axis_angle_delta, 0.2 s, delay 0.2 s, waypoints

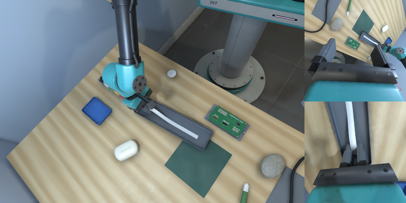R 700 -209 738, 3 40 -92, 100 -7 0, 12. L 640 226 1011, 50 -24 -83, 21 -90 39, 94. Camera 885 28 1394, -29 -32 -90, -46 87 -16

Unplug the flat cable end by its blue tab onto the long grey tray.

right position: 0.0 0.0 -0.1; rotation: 0.54 -0.83 -0.12 0.2; gripper: 2.9
left position: 0.0 0.0 0.0
